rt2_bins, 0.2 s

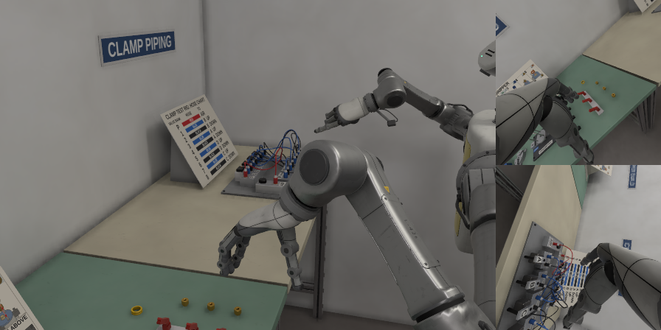R 561 -365 1081, 70 -43 -57, 53 85 0, 74, tips 9 -10 133, 17 113 134, 7 47 80, -11 44 71. L 403 528 1052, 0 0 -100, -100 0 0, 104, tips 9 10 133, 25 -112 135, 7 -113 135, -11 -113 131. Base. Camera 120 1146 1469, 43 -85 -32, -89 -45 -1

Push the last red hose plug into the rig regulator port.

1 128 128 128 128 128 128 75 128 128 128 128 128 128 128 128 128 128 128 128 128 128 128 128 128 128 0 128 128 128 128 128 128 128 128 128 128 128 128 128 128 128
